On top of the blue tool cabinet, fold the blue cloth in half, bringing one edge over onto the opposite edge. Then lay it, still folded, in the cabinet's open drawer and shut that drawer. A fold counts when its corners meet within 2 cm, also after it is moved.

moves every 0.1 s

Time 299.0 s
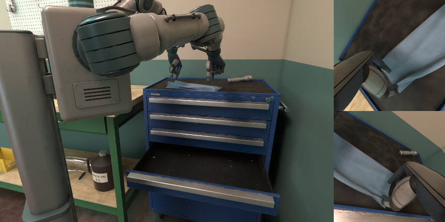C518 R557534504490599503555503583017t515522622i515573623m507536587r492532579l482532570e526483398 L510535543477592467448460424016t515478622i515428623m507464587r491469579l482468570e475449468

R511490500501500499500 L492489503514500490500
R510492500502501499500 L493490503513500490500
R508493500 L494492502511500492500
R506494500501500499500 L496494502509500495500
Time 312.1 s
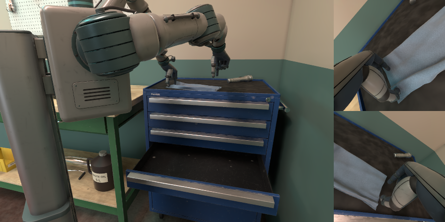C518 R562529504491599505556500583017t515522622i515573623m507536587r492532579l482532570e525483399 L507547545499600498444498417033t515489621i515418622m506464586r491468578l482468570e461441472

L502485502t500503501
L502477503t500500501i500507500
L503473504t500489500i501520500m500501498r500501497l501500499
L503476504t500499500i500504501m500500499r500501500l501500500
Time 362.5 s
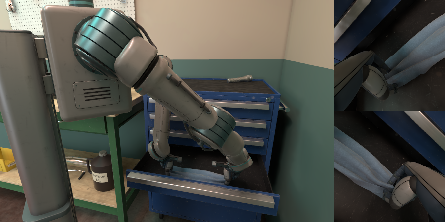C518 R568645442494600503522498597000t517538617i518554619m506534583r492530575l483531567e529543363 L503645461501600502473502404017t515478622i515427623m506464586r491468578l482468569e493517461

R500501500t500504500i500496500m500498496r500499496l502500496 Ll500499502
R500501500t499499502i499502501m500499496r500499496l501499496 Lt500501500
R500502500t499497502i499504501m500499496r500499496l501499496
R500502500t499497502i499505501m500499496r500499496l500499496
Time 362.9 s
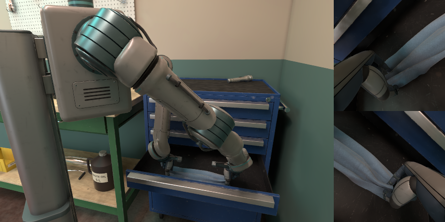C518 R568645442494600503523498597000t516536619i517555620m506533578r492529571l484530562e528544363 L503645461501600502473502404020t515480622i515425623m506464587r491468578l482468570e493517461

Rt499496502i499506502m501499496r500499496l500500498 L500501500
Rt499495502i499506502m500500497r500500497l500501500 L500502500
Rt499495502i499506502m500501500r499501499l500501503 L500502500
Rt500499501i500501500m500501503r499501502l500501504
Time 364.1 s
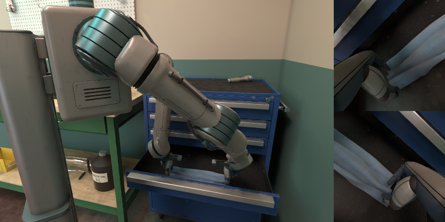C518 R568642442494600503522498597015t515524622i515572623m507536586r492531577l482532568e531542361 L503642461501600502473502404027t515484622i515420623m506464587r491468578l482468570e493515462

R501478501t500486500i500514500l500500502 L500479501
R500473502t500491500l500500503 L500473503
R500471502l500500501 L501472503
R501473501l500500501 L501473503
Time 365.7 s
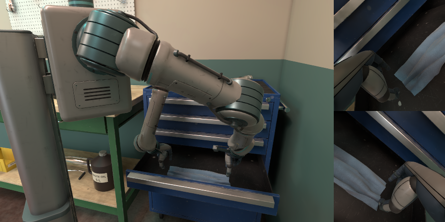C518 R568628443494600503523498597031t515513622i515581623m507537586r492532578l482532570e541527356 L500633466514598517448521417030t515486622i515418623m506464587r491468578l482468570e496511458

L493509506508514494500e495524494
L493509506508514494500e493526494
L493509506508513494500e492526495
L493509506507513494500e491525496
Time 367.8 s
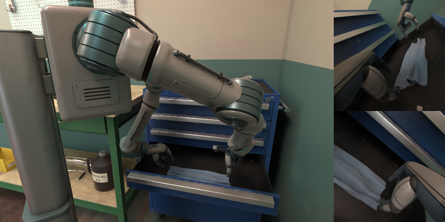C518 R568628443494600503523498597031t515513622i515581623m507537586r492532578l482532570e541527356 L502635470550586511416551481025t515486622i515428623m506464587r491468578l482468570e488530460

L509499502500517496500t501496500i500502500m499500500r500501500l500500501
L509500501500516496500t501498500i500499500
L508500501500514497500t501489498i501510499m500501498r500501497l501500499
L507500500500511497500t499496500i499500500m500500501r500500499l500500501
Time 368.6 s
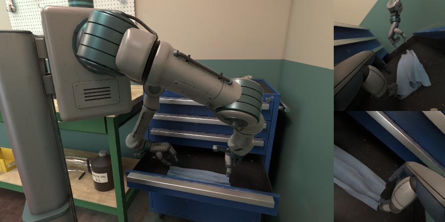C518 R568628443494600503523498597031t515513622i515581623m507537586r492532578l482532570e541527356 L507635471557582494418557508009t515473621i516435622m506464586r491469578l481468570e486533459

Lt502486496i502512497m500501497r500501497l501500498
Lt499506502i498490501m500499502r500500501l500499502
R500501501t500506500i500498500 Lr500500501
R499502503500502498500t500512500i500492500 L501501500501500501500
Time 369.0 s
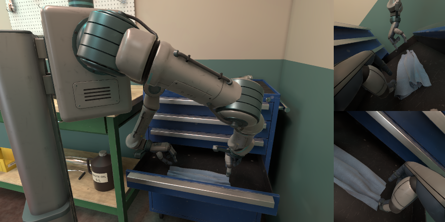C518 R568628443494600503523498597030t515514622i515581623m507537586r492532578l482532570e541527356 L507635470557582494418557508006t515470621i515435622m506464586r491469577l481468570e486533459

R497504506501504496500i500492500 L501502499502500501500
R495506508502504496500i500492500 L501502499502500501500
R494507507502504497500i500489499 L501502499502500501500t500501500
R498506505502504496500t500502500i501485498e496472550 L502502499502500502500
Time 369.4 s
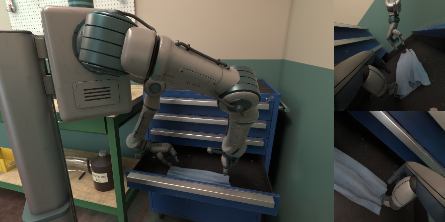C518 R566631446499600506528495596014t515525622i515571623m507537586r492532578l482532570e542519367 L507635470556583497418556510012t515474622i515431623m506463587r491469578l481467570e487533459

R505504504502506494500t500509500e489478549 L502503499502499502500
R504506505502507493500t500510500e485490541 L502504498502499502500
R502507507502508492500i500499500 L501504498503499502500
R499509508503508492500t500506497i500499500m500499499r500499498l501500499 L502503498503499502500e501496504
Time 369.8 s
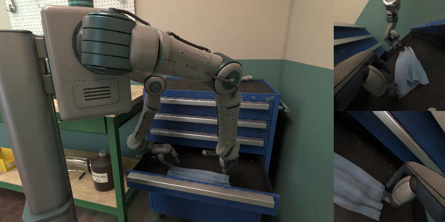C518 R568632449509599510537487592000t515534622i516559621m507537586r492532578l482532570e536514384 L508637470553585500416553510012t515475622i515431623m506463587r491469578l481467570e487532458

R498509509503507493500t500504500i500503501m499500501r500499500l501500500 L502504498503500503500
R498509509502507493500t500504499i500503501m499500500r500499499 L502504498503500503500e501496507
R498509507502507493500t501515495i501490497m500499497r500499497l501500498 L502503498503500502500e501497506
R498509505502506494500t500499500i500499500m500500501r499500500l500500501 L501503499503499502500
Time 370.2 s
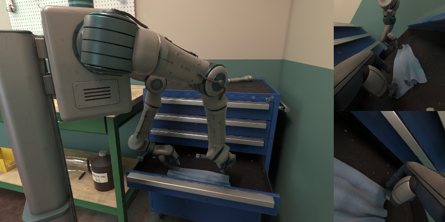C518 R567636453521597513544479587000t516540620i516560622m506536586r492531578l482532570e529518392 L509639469550587504414549512012t515475622i515431623m506463587r491469578l481467570e488530461

R498508504t501508497i502489497m500499499r500500498l500500499 L501504499502499502500
R499507503t499494502i500503501m500500502r500501501l500501502 L501504498502499502500
R500507502t500504499i501494498m500500499r500500499l501500500 L501504499503499502500
R500508501t499496502i499503501m500500501r500500501l500501502 L500504499503500502500
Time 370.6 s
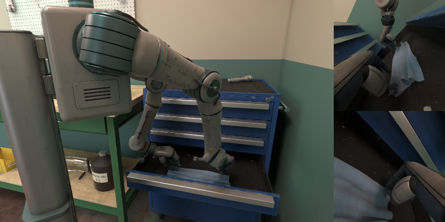C518 R567639454524596514546477586000t516540620i517555621m506536586r492531578l482532570e526523392 L509640469547588508412546513012t515475622i515431623m506463587r491469578l481467570e488530460

R500508500 L501504500502500502500
R500507500i499504501m500500501 L500504499502499502500
R500507500 L500503499502499502500
R500507500 L500504499502499502500
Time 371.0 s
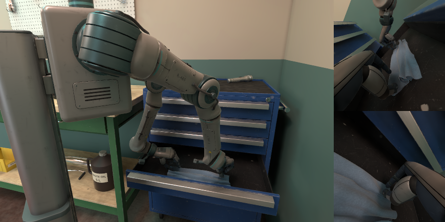C518 R567642454524596513546477586000t515538622i516558621m506536586r492531578l482533571e525527391 L509642469544589511411543513012t515475622i515431623m506463587r491469578l481467570e488530460

R500505500 L500503500502499501500
L500501500
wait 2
Lt501502501
R500501500
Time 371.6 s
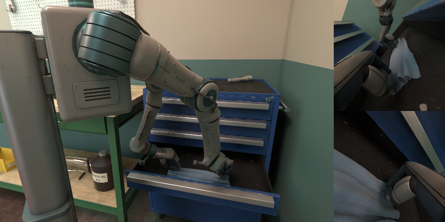C518 R567643454524596513546477586000t515538622i516558621m506536587r492531578l482533571e524529391 L509643469543589513410542513011t515474621i515431623m506463587r491469578l481467570e488529460

L500501500t501503501
hold
R500501500
R501501502 L501501502
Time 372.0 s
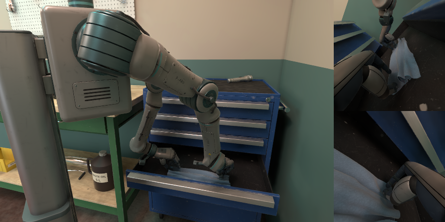C518 R567644454524596513546477586000t515538622i516558621m506536587r492531578l482533571e524529390 L509643469543589513410542513011t515474622i515431623m506463587r491469578l481467570e488529460

R501501504 L501501504t501504501
R502501506 L502501506
R502501507t499499501 L502502507
R502502506 L502502507t500504501
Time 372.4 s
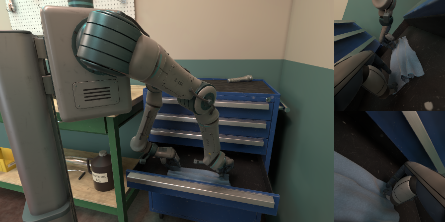C518 R568644457524596513546477586000t515538622i516558621m506536587r492531578l482533571e523531390 L510643471543589513410542513011t516473622i515431623m506463587r491469578l481467570e488529461

R501502506 L502501506t499505501
R502501506t500498501 L503501506
R502502506 L503501507t499506501
R502502506t501498500 L503501507
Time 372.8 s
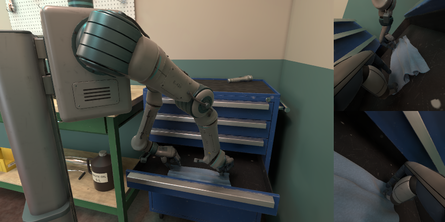C518 R568644459524596514546477586000t514538622i516558621m506536587r492531578l482533571e521533390 L511642473543589513410542513012t516474622i515431623m506463587r491469578l481467570e488529462

R502502506 L503502507
R501502504 L502502505t499505501
hold
Rt502498501
hold
R500501500
R501501501 L501502502501500500500t498505502
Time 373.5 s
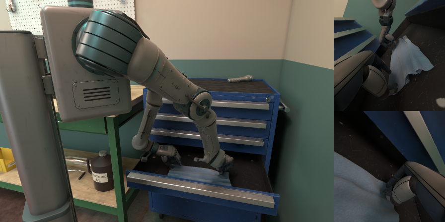C518 R569644461524596514546477586000t515537622i516558621m506536587r492531578l482533571e520535390 L511642475543589513410542513012t515475622i515431623m506463587r491469578l481467570e487529462

R501502502 L501501504502500500500
R501502503 L502501505502500500500
R501502503 L502502505503500499500t499506501
R501502503t501499500 L502502505503500499500
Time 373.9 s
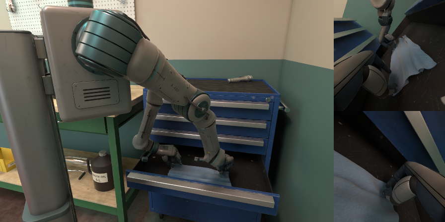C518 R569644462524596514546477586000t515537622i516558621m506536587r492531578l482533571e519536390 L512642476543589516410541515013t514475623i515431623m506463587r491469578l481467570e488529462

R501501503 L501502505502500500500t500505500
R501501503 L502502505503500500500
R501501504t501499501 L502501505503500499500
R501502504 L502501504503500499500t501504501
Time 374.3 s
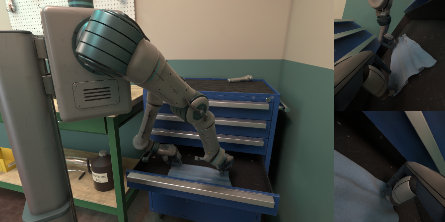C518 R570644463523596513546477586000t516537622i516558621m506536587r492531578l482533571e517538390 L512642478544588520410541516014t514476622i515431623m506463587r491469578l481467570e488529462

R501502503 L502502505503500500500
R500501503 L502502505503500500500
R500501503 L502501505
R501502502t500499501 L501502504501500500500t501503500
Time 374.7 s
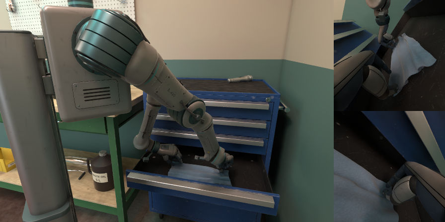C518 R570644465524596513546477586000t516538622i516558621m506536587r492531578l482533571e515540389 L513642480544587523410540518014t515476622i515431623m506463587r491469578l481467570e487529463

Lt501502500
hold
Rt500497500
R500501500 L500501500
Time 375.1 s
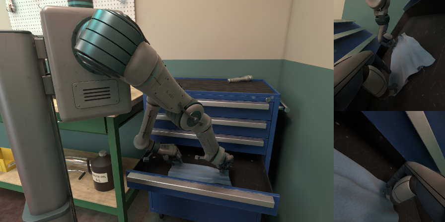C518 R570644465524596513546477586000t515538622i516558621m506536587r492531578l482533571e514542389 L513642480543587523410540518013t515476622i515431623m506463587r491469578l481467570e487529463

R500498498 L500497500t501502501
R500491498t500495501i500502501e522475502 L500492500499500499500
R500485498t500484500i499512501e525470501 L500489499498500499500t500500501
R499483498t500488500 L499488496497500500500t499498499
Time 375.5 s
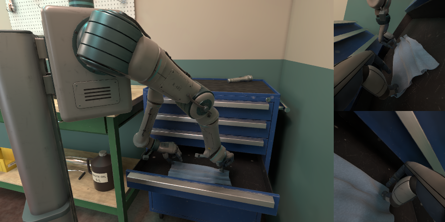C518 R570639464524596514546477586006t515529622i516564623m506536587r492531578l482533571e521533390 L513639480544587522410541517015t516477623i515431623m506463587r491469578l481467570e489527462

R499486493499497502500t500492500 L497491491495500500500
R500489489498494505500 L494495483493500500500
R501490486497492508500 L492497477491500501500t500499500
R501491484496491509500 L491498473490500501500
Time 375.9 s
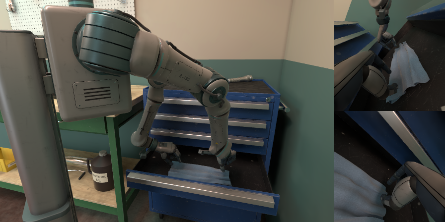C518 R570635459515598512540483590013t515525622i515570623m506536587r492531578l482533571e530524387 L510637472543589512410542512013t515475622i515431623m506463587r491469578l481467570e490524461

R500491484496491509500 L490499472490500501500
R500490484496491509500 L489500471489500501500e498500506
R500490485496491508500 L490500473490501501500e497500509
R503490486497491507500 L491501476490500501500e497502505
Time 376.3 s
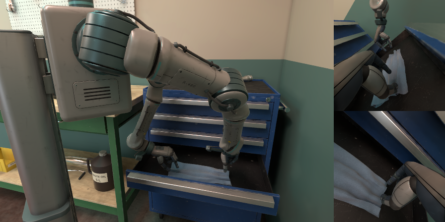C518 R569631453502600506529494596013t515525622i515570623m506536587r492531578l482533571e538523372 L506637459543590498410543506013t515475622i515431623m506463587r491469578l481467570e490524462

R503493488498494505500 L494503482492500501500
R503496489499497503500 L496506490495500500500
R499498495 L498508495497500500500
L499510498498500501500
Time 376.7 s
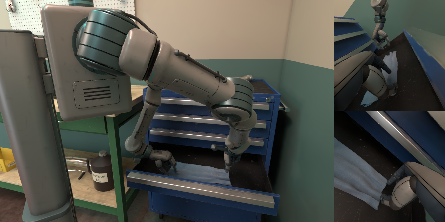C518 R570629449498600505524496597013t515525622i515570623m506536587r492531578l482533571e539527363 L505639454542590492410543503013t515475622i515431623m506463587r491469578l481467570e488527462

R500500499 L500510499498500500500
R500500498 L499510499498500500500
R500500498 L500506500
hold
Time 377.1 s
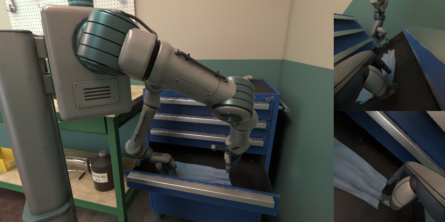C518 R570629449498600505524496597013t515525622i515570623m506536587r492531578l482533571e540527363 L505643454542590490410543502013t515475622i515431623m506463587r491469578l481467570e487530462

hold
L500500502
L501501505
L502501507
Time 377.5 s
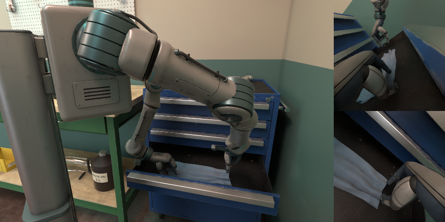C518 R570629449498600505524496597013t515525622i515570623m506536587r492531578l482533571e540527363 L505643456542590490410543502012t515475622i515431623m506463587r491469578l481467570e486530462

L502500506
L502499506500500501500
L502499506
L502498506
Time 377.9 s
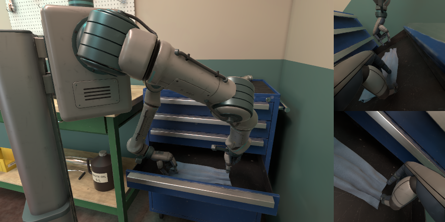C518 R570629449498600505524496597013t515525622i515570623m506536587r492531578l482533571e540527363 L506642458541590490409542502012t515475622i515431623m506463587r491469578l481467570e486530463

L502496505
L501496505
L501496505
L501497505
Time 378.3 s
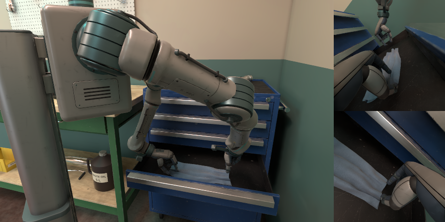C518 R570629449498600505524496597013t515525622i515570623m506536587r492531578l482533571e540527363 L506641460541590490409542502012t515475622i515431623m506463587r491469578l481467570e487528464

L502498505
L502499506
L502498506
L502496505
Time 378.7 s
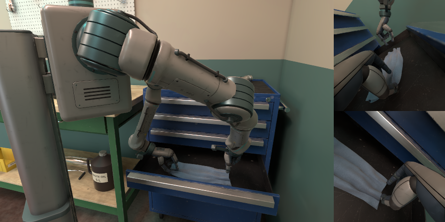C518 R570629449498600505524496597013t515525622i515570623m506536587r492531578l482533571e540527363 L507640463541591490409542502012t515475622i515431623m506463587r491469578l481467570e487527465

L501493503
L500490501
L499489499
L500489500500501499500
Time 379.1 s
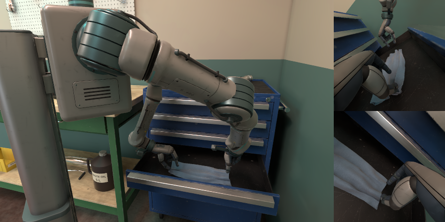C518 R570629449498600505524496597013t515525622i515570623m506536587r492531578l482533571e540527363 L507636463541590490409542502012t515475622i515431623m506463587r491469578l481467570e489524466

L500490503501501498500
L502493510504501496500
L504497516506501494500
L504500519507501492500
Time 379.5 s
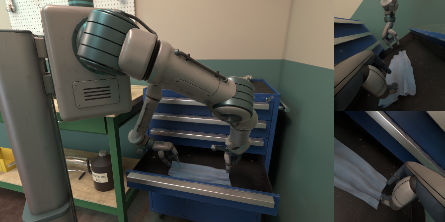C518 R570629449498600505524496597013t515525622i515570623m506536587r492531578l482533571e540527363 L508633468547588495412547507012t515475622i515431623m506463587r491469578l481467570e489523466

L504500519507502492500
L503500515505502493500
L502500511503501495500
L501500505502500498500
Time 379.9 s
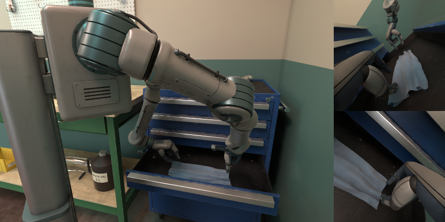C518 R570629449498600505524496597013t515525622i515570623m506536587r492531578l482533571e540527363 L509633474554584500417554512012t515475622i515431623m506463587r491469578l481467570e486527468

hold
hold
L500500500
Lt500495500i500503500
L500500500500498501500i501508500
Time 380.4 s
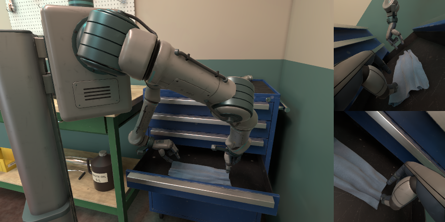C518 R570629449498600505524496597013t515525622i515570623m506536587r492531578l482533571e540527363 L509633474554584501417554512010t515473622i515432623m506463587r491469578l481467570e486527468

L499500499499495502500t500495500
L499500497498492503500t500495500i500502500
L499500496498489505500t500499500i500499500
L499500496497487506500t501491498i501507499m500501498r500500498l501500499
